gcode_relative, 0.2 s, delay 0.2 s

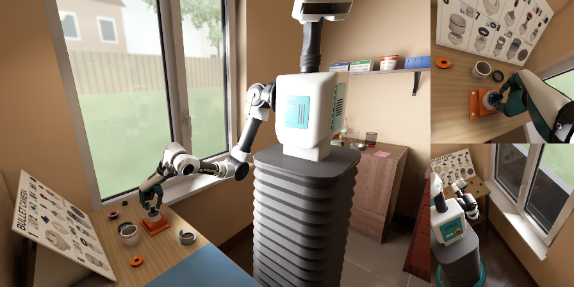R 473 -351 83, 0 0 -100, 83 -56 1, 12, tips 14 28 125, 16 66 126, 7 44 70, -10 41 63, -22 40 56. Base. Camera 742 326 520, -64 -72 -28, -74 68 -5

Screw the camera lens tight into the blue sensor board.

G91 G1 X0.0 Y0.0 Z0.0 A0.0 B0.0 C0.0 S2.1
M100 (thumb) 1.0 6.4 0.0
M100 (index) 0.3 -7.1 0.1
M100 (middle) -1.0 -0.1 0.8
M100 (ring) 0.0 -1.1 0.6
M100 (little) 1.0 -0.1 0.8
